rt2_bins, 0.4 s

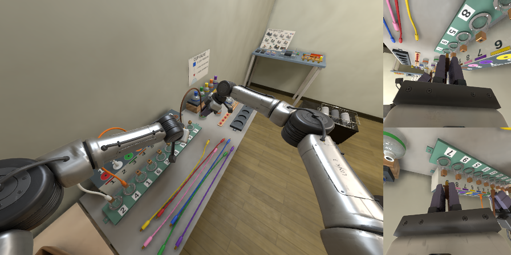R 694 -333 153, 26 47 -84, -92 38 -8, 12. L 595 -153 143, 38 -34 -86, 70 72 3, 12. Base. Camera 232 -34 607, 62 -30 -73, -43 -90 0

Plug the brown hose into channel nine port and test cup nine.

0 162 180 128 143 135 94 255 182 109 119 116 120 136 255 128 128 128
